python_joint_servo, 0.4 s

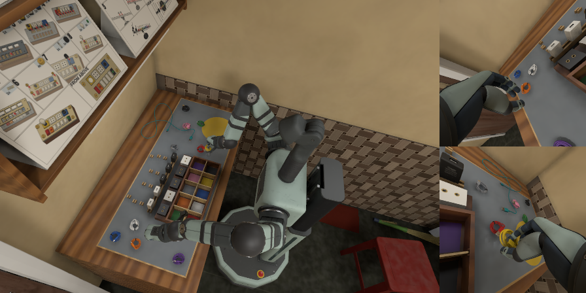R joints 143 10 32 139 60 6 66, 399 -237 85, 1 0 -100, 65 -76 1, 8, tips 12 24 105, 13 52 106, 5 37 57, -8 35 50. L joints 160 24 -1 119 12 -1 -22, 501 290 159, 0 0 -100, -100 0 0, 15, tips 12 -25 104, 20 -53 105, 5 -53 105, -8 -34 55. Torso joints 639. Base. Camera 293 559 1224, 4 -59 -81, -97 -21 10
right.servo_j([2.492, 0.170, 0.561, 2.431, 1.054, 0.107, 1.144])
right.gripper.move(0.008)
right.move_thumb(0.012, 0.024, 0.105)
right.move_index(0.013, 0.052, 0.106)
right.move_middle(0.005, 0.037, 0.057)
right.move_ring(-0.008, 0.035, 0.050)
left.servo_j([2.800, 0.425, -0.014, 2.084, 0.210, -0.023, -0.375])
left.gripper.move(0.015)
left.move_thumb(0.012, -0.025, 0.104)
left.move_index(0.020, -0.053, 0.105)
left.move_middle(0.005, -0.053, 0.105)
left.move_ring(-0.008, -0.034, 0.055)
torso.move(0.639)
base.move(0.000, 0.000, 0.000)

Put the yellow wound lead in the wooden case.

right.servo_j([2.457, -0.129, 0.904, 2.336, 1.116, -0.175, 1.442])
right.gripper.move(0.000)
right.move_thumb(0.014, 0.034, 0.102)
right.move_index(0.014, 0.043, 0.103)
right.move_middle(0.005, 0.037, 0.055)
right.move_ring(-0.008, 0.036, 0.048)
left.servo_j([2.803, 0.425, -0.014, 2.084, 0.210, -0.025, -0.375])
left.move_middle(0.005, -0.054, 0.105)
